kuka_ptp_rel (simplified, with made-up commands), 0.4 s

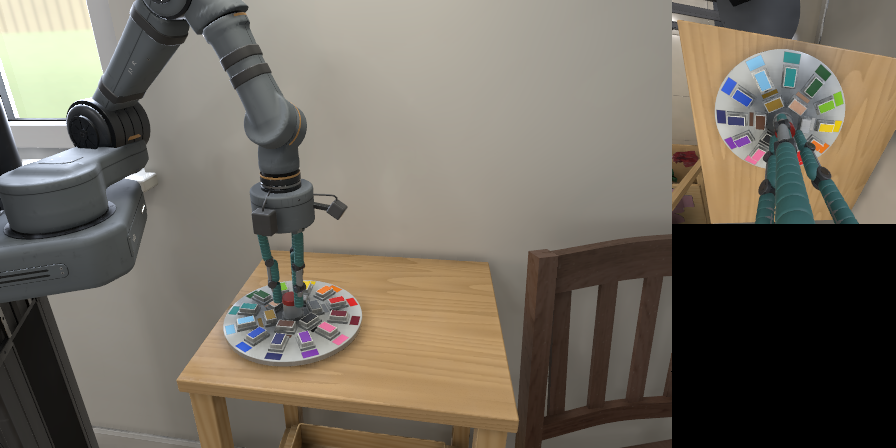R joints -64 100 36 118 -8 30 113, 393 -52 59, 0 0 -100, -40 92 0, 31. Torso joints 761. Base. Camera 307 -753 500, 22 89 -41, 97 -26 -4

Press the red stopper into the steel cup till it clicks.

PTP_REL {A1 0.20, A2 -0.17, A3 -1.24, A4 0.17, A5 -0.29, A6 1.20, A7 -0.37}
GRIP(23.4)
